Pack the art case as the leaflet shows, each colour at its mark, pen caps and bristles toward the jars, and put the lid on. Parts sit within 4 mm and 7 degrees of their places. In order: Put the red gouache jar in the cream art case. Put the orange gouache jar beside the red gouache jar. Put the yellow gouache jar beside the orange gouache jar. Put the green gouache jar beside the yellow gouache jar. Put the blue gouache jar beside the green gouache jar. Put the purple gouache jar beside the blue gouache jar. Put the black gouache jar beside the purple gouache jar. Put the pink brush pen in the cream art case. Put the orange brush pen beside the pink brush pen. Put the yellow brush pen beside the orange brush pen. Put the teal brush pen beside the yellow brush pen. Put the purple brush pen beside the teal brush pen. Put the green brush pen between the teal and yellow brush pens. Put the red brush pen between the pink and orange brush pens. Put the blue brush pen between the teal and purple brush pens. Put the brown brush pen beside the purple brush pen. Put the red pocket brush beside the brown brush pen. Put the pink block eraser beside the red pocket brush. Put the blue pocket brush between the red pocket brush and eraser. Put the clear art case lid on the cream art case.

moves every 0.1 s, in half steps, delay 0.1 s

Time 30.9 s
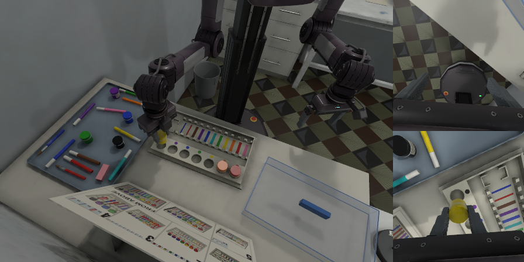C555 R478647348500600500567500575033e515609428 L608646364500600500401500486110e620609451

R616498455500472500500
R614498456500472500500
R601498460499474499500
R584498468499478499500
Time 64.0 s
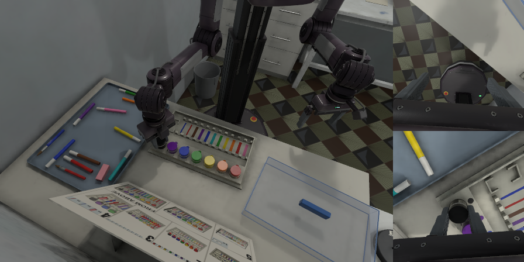C555 R472659351500600500576500565033e513609431 L608646364500600500401500486110e620609451

R503500503500500500512
hold
hold
hold
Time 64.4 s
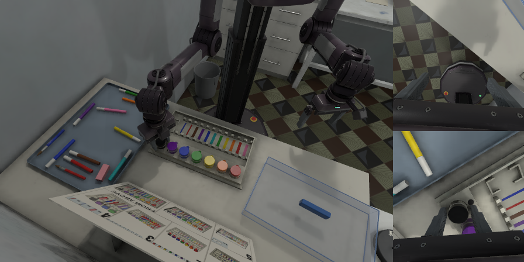C555 R472660351500600500576500565047e513609431 L608646364500600500401500486110e620609451

R501494501
R501488501
R500476503
R498468504499502501500
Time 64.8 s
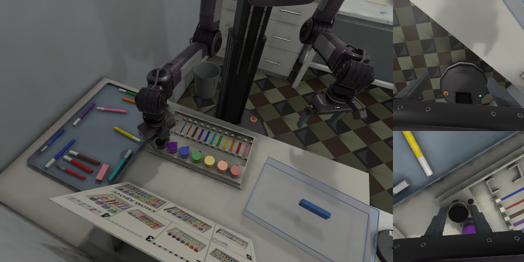C555 R472659351500600500576500565045e513609431 L608646364500600500401500486110e620609451

R491464508494512503500
R484466515493520504500
R488478511494516503500
hold
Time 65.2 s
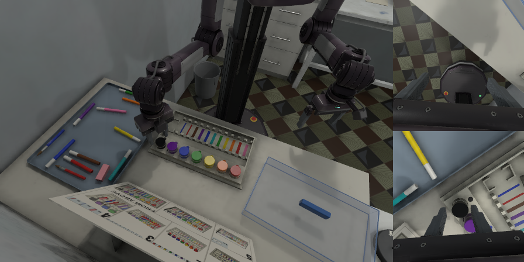C555 R470652352498600497581503559045e515609432 L609646364500600500401500486110e620609451

R500498500499502501479
R481492512491522505500e502502511
R457482530480552507500
R437480546474574507500
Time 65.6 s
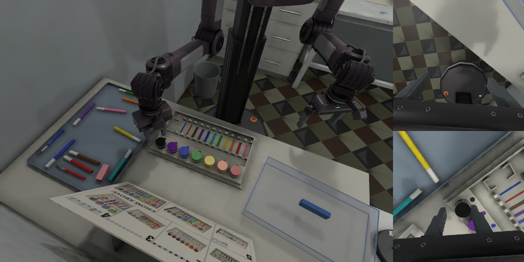C555 R468651353496600493586507550045e515609433 L609646364500600500401500486110e620609451

R425482554471588504500
R419488559476596500500
R417494561482598492500
R417498561485600489500
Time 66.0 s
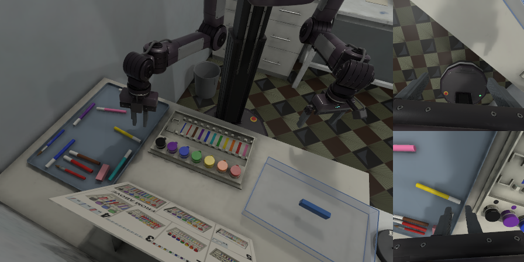C555 R452648364484597481598513486024e518610443 L609646364500600500401500486110e620609451

R420500564486600488500
R420500567491598484500
R423504567494596478500
R429510564501592475500
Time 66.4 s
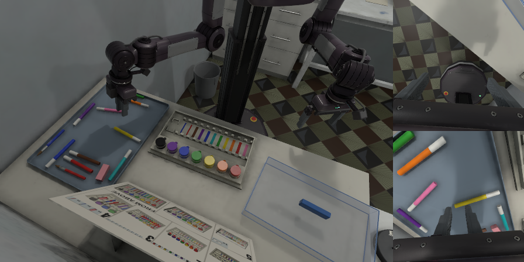C555 R434648378481597485561500421024e515610441 L608646364500600500401500486110e620609450

R437516559507586472500
R452520548510570475500
R467522535510552481500
R482518522506530489500
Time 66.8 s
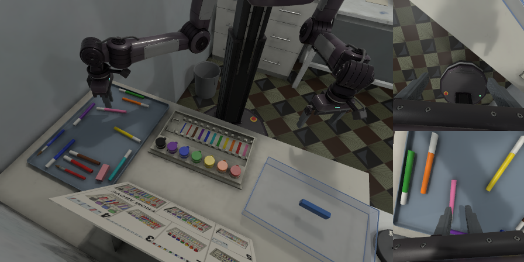C555 R420652391495600497500497400024e501608436 L608646364500600500401500486110e620609451

R494514511503512494500
R500508506501504499500
hold
hold
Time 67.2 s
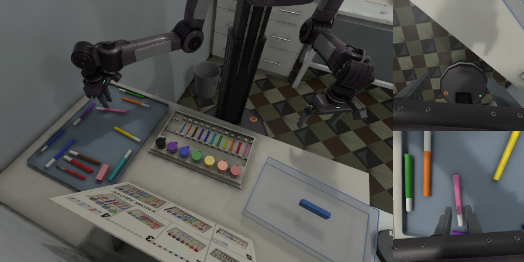C555 R417655393500600500485501401024e496607434 L609646364500600500401500486110e620609451

R503504503
R503510503
R504520502
R503528500
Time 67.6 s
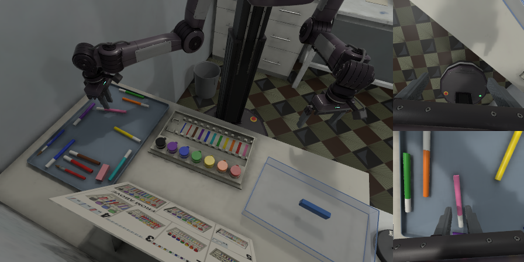C555 R417657394500600501485501401024e496607434 L608646364500600500401500486110e620609451

R503532500
R503530503
R503522503499500501500
R501512501499500501476
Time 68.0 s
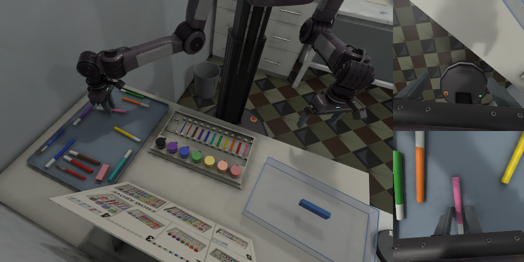C555 R417665393500600501486501401024e498607432 L608646364500600500401500486110e620609451

R501504501
hold
hold
hold
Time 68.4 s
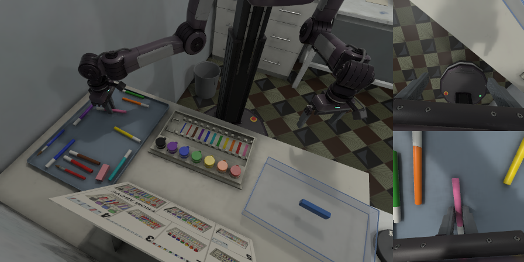C555 R417666393500600500486500401012e498607432 L608646364500600500401500486110e620609451

hold
hold
R501492501
R501482501
R501470501
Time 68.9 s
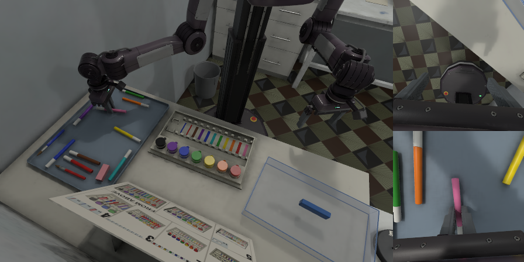C555 R417665393500600500486500401011e498607432 L608646364500600500401500486110e620609451

R504460502
R517456498500496500500
R534458490500490500500
R559468479500482500500
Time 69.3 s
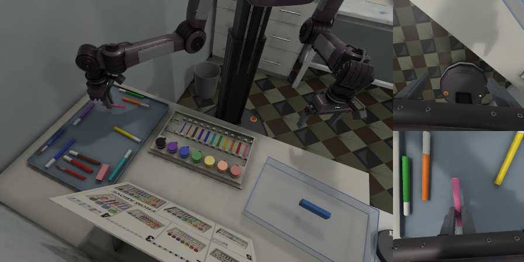C555 R420656392499600500488500401011e498607435 L608646364500600500401500486110e620609451

R584480468500476497500
R600490456501470499500
R609496448500466500500e547508519
R609500439499464499500
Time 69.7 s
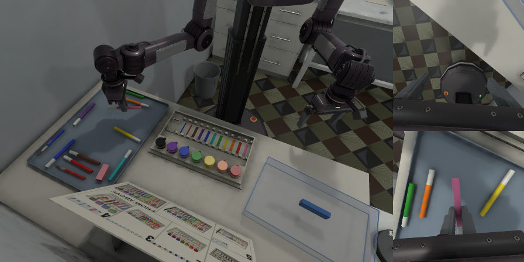C555 R439653384499600501508501400011e505609440 L609646364500600500401500486110e620609451

R607500431499464499500 L501498501
R604498428499466499500
R604498428499468499500
R608498432499468499500
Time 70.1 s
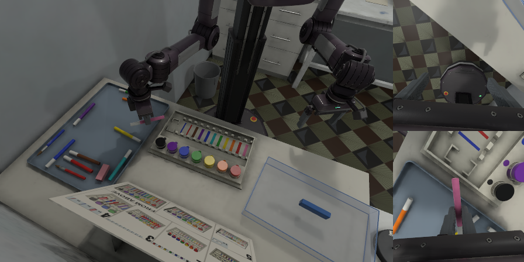C555 R462653368500600501534501406011e512610443 L609646364500600500401500486110e620609450

R614498441500468500500
R617498451499470501500
R620498460499470499500
R622498468499468499500
